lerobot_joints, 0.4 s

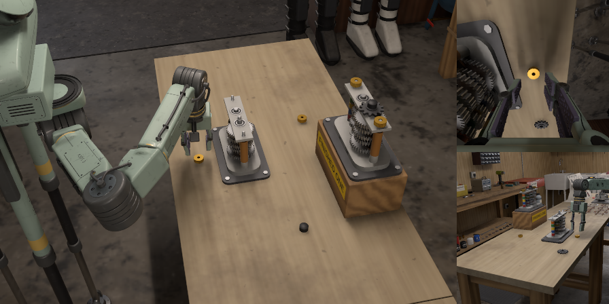R joints 76 97 -74 136 110 -85 -19, 550 9 63, 3 19 -98, -99 16 0, 44. Torso joints 607. Base. Camera 459 -1108 1054, 11 73 -68, 98 -19 -4
{"j1.pos": 76.1, "j2.pos": 97.3, "j3.pos": -74.4, "j4.pos": 136.1, "j5.pos": 110.2, "j6.pos": -84.8, "j7.pos": -19.3, "grip.pos": 37, "t1.pos": 606.6, "forward.pos": 0.0, "left.pos": 0.0, "turn_left.pos": 0.0}

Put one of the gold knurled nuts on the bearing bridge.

{"j1.pos": 67.8, "j2.pos": 103.9, "j3.pos": -77.5, "j4.pos": 135.2, "j5.pos": 108.7, "j6.pos": -88.3, "j7.pos": -12.4, "grip.pos": 37, "t1.pos": 606.6, "forward.pos": 0.2, "left.pos": -0.1, "turn_left.pos": 0.0}
